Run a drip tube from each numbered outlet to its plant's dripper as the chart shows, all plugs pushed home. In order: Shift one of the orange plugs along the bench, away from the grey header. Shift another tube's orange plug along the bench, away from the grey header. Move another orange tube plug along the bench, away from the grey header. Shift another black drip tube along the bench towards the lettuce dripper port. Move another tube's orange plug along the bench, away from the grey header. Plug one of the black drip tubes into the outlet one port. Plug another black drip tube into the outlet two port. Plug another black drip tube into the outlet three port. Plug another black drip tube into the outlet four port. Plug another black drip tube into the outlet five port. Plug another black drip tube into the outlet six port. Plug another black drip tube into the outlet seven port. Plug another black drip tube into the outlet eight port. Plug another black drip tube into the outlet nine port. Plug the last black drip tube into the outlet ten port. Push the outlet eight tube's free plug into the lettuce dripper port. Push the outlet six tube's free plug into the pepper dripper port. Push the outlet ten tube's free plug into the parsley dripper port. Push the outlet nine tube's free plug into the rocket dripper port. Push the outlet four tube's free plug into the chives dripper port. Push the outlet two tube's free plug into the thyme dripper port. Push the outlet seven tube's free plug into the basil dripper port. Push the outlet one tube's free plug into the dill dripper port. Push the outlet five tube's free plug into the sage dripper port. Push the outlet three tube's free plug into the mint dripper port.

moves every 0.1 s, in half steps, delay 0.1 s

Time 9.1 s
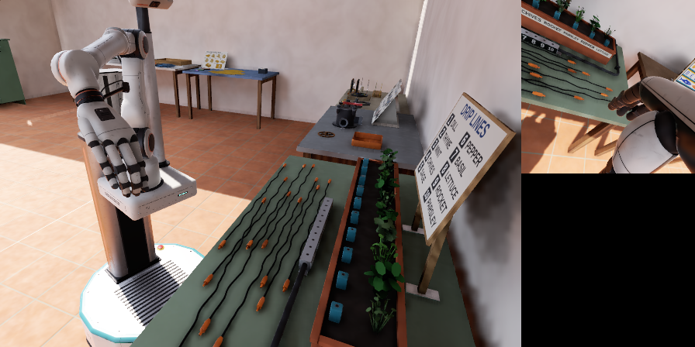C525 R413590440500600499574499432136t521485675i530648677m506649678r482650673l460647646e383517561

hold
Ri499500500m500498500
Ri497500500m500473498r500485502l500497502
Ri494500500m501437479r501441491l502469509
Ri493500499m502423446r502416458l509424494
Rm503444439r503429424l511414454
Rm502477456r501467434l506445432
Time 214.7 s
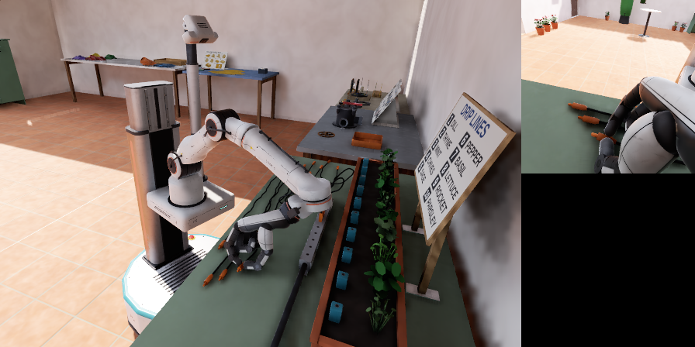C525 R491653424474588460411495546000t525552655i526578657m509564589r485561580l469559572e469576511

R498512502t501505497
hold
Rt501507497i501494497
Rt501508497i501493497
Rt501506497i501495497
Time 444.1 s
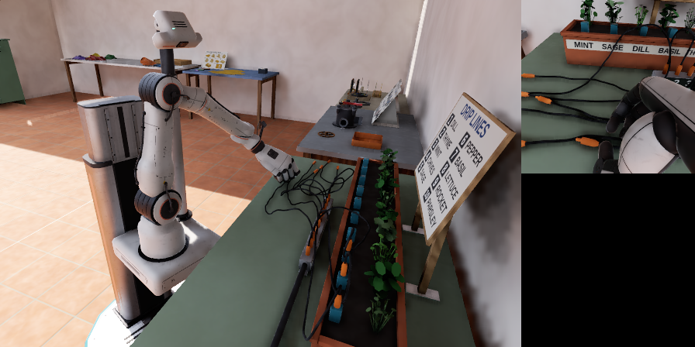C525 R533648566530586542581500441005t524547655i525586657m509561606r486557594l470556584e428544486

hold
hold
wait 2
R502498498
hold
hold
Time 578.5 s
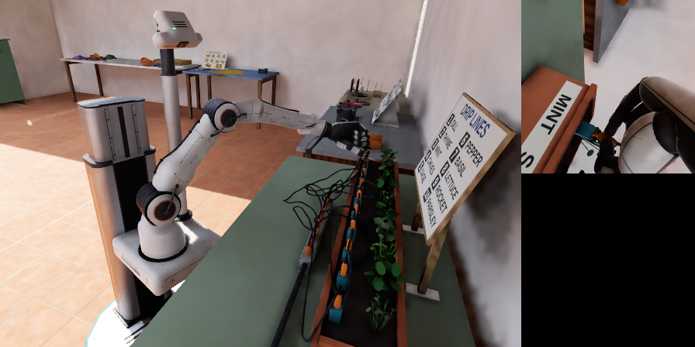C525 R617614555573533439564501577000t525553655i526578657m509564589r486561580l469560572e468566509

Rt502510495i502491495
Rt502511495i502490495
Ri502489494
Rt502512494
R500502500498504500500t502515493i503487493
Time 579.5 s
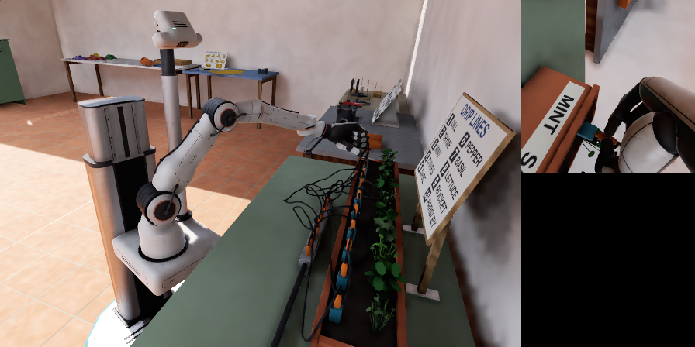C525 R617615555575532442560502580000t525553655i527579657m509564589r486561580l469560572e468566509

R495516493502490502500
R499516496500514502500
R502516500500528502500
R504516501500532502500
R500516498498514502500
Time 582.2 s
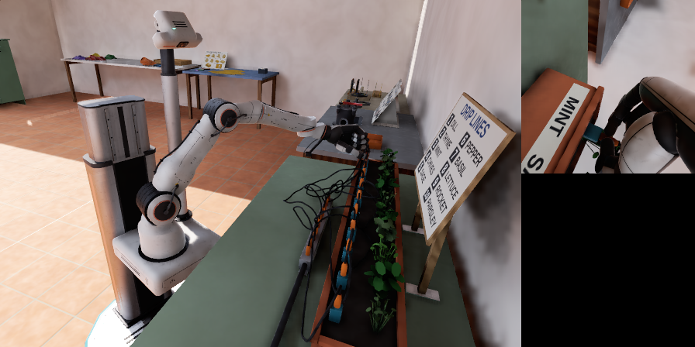C525 R617617555573533440563502578000t524553655i527579657m509564589r486561580l469560572e468567509

Rt500498500i500502500
Rt500497500i500503500
Rt500497500i500503500
Rt500492500i499509500m500498506r500497504l501497503
Rt500490500i498511499m500497510r500496505l501497505
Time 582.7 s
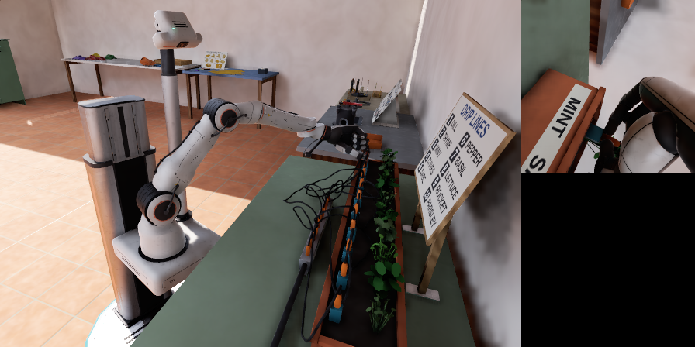C525 R617618555573533440563502577001t524550655i526582657m509564589r486561580l469560572e468567509

Rt500492500m500498512r500497510l501497508
Rm500500509
Rm500501506r500500506l501499504
Rr500500503l500500502
Rm500500502r500500503l500500503
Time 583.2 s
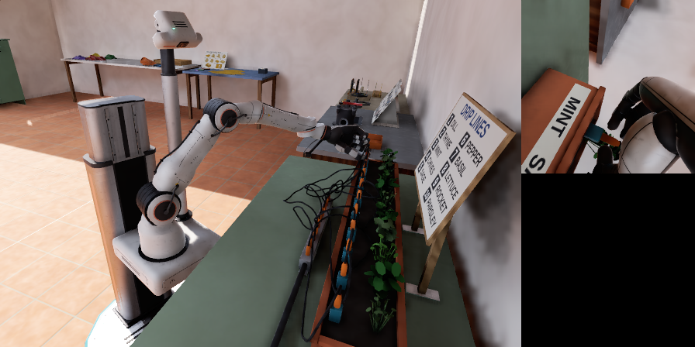C525 R617617555573533440563502577016t524540655i525593656m509562603r486557590l470556581e468567509

hold
R491496504r500500502l501500502
R478490516
R468478524
R468466524
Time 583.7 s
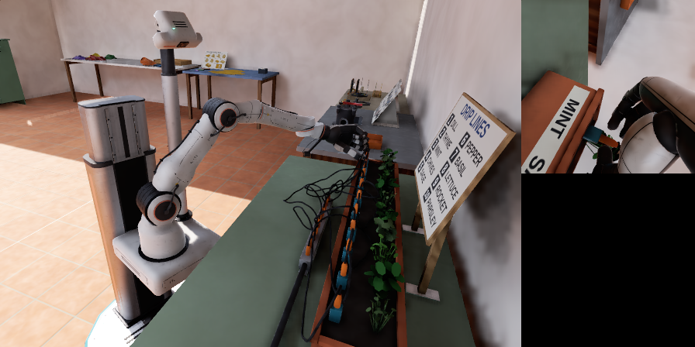C525 R615617557573533440563502578016t524540655i525593656m509562605r486557594l470555584e467566509

R474450519
R479428514502502500500
R470420514507502508500
R455426521513500515500
R445438521518500522500
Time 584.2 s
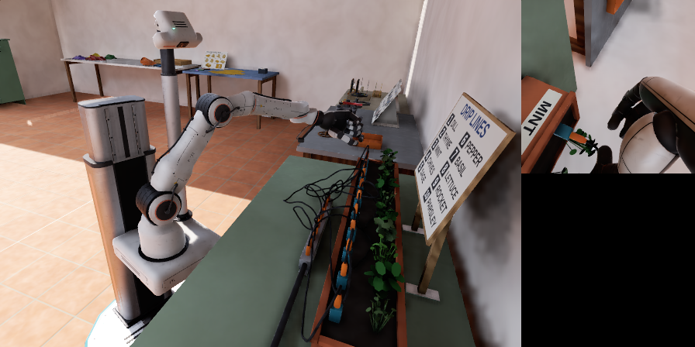C525 R607602562572535440563502577016t524540655i525593656m509562605r486557594l470555584e462562509

R443454521521502525500
R443462521523502527500
R440464522523502527500
R441466520523502527500
R445470519521502525500
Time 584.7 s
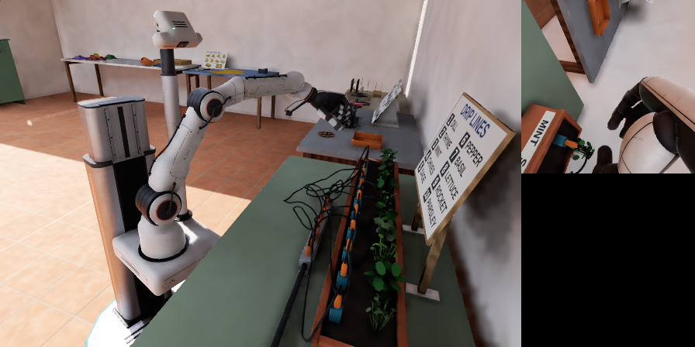C525 R591590569561560449563502578016t524540655i525593656m509562605r486557594l470555584e456558507

R456474513518502522500
R467480510513502517500
R481488504508502512500
R492496500
hold
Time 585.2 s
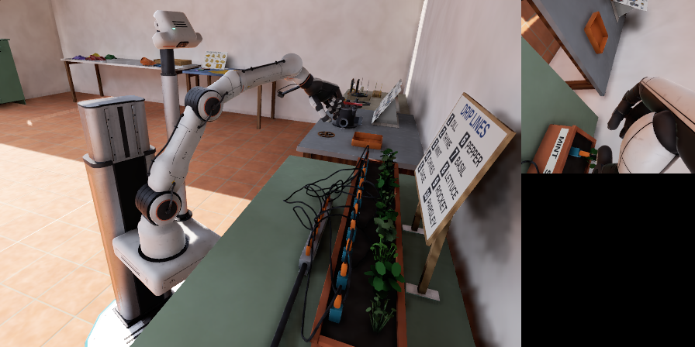C525 R580585574550576458563502578016t524540655i525593656m509562605r486557594l470555584e455557506

hold
hold
hold
hold
hold
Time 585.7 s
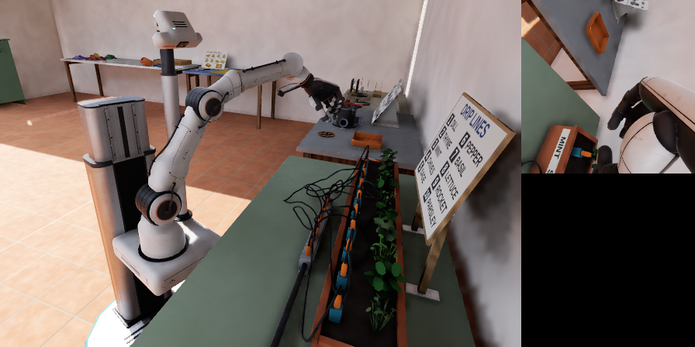C525 R580585574549577458563502577016t524540655i525593656m509562605r486557594l470555584e455557506

hold
hold
hold
hold
hold
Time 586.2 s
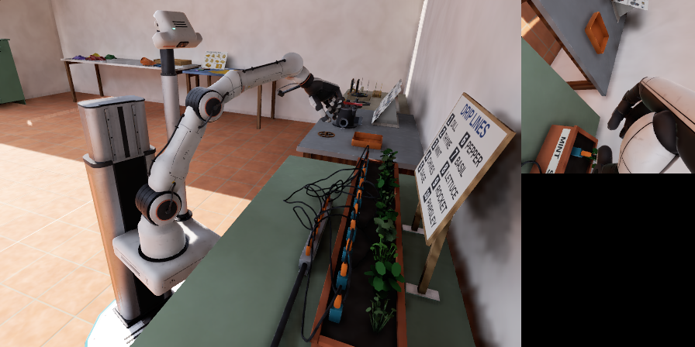C525 R580585574549577458564502577016t524540655i525593656m509562605r486557594l470555584e455557506

done
